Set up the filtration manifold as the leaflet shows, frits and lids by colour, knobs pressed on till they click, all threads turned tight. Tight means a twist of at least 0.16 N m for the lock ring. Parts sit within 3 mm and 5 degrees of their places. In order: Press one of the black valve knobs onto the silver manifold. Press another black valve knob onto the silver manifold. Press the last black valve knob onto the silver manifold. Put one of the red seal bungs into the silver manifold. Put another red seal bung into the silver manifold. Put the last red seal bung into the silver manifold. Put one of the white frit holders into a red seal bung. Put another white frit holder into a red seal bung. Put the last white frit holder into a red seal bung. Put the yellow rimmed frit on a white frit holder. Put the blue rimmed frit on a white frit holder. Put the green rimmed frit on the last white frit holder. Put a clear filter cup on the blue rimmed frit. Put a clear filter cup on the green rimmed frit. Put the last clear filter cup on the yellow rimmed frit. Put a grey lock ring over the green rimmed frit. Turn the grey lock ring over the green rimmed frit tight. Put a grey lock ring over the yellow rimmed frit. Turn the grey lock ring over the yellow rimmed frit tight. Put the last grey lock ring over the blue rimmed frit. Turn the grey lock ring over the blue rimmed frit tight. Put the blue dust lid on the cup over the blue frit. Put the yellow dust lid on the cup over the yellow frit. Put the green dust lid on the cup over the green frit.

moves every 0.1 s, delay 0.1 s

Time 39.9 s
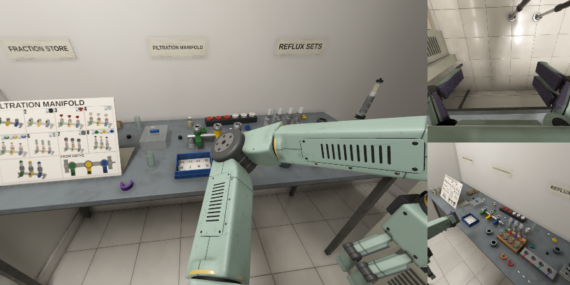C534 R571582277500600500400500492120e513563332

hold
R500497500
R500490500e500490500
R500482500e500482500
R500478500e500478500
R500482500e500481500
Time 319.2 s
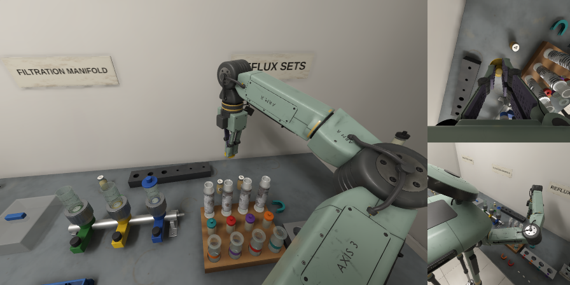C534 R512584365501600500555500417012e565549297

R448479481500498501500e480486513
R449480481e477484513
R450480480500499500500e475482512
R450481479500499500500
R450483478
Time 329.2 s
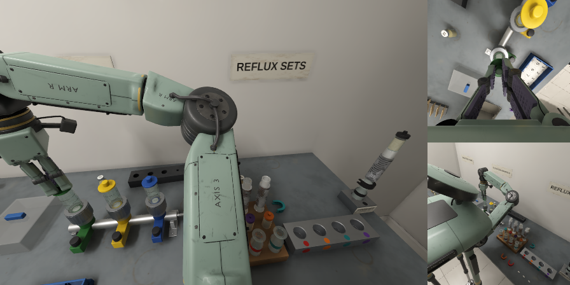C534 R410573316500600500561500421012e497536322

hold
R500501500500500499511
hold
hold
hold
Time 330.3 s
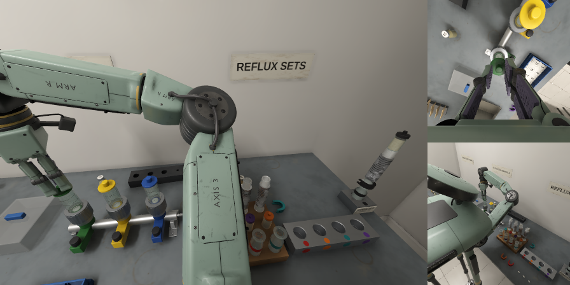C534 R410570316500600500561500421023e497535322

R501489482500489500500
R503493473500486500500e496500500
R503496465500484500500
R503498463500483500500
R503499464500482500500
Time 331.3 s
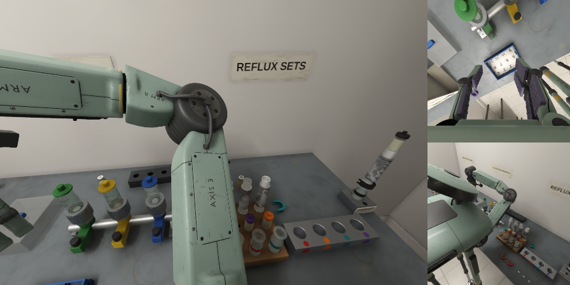C534 R413566286499600501591501458060e492534320

R500500494
hold
R500500500
hold
hold
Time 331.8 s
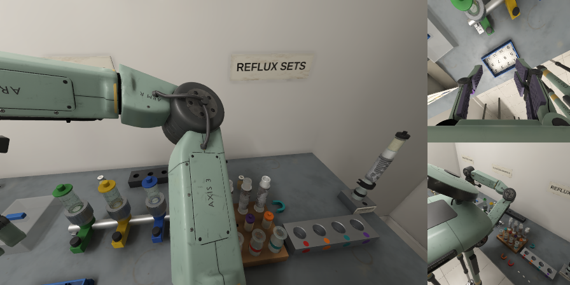C534 R413566283500600500591500460060e490533320

hold
hold
hold
hold
hold
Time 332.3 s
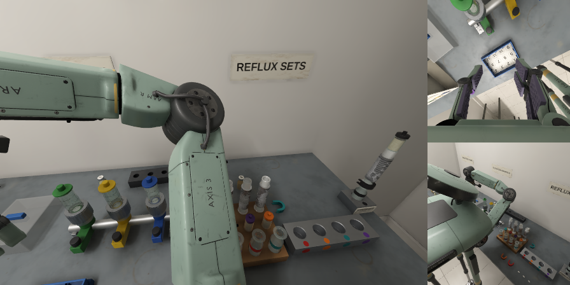C534 R413566283500600500591500460060e490533320

done
